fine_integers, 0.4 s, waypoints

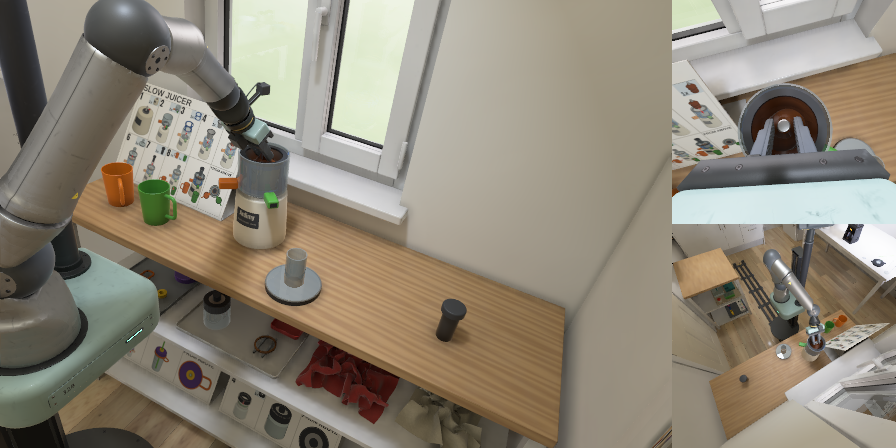R 103 589 254, 12 60 -79, 98 -20 1, 28. Camera 656 -303 749, -29 79 -54, 89 43 14
10337,58875,25415,-20406,-16775,-7010,2755

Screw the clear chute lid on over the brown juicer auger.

10336,58866,25324,-20417,-16773,-6977,4496
